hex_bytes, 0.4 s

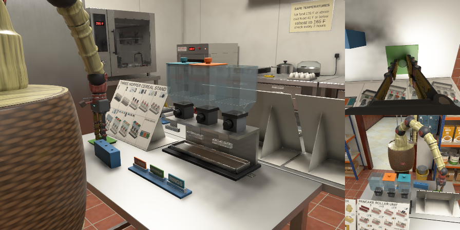R -340 399 1211, -1 100 0, -67 0 74, 26. Base. Camera 435, 0 24 97, 100 2 0

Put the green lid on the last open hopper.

7E27BF703800800800DF2800800800
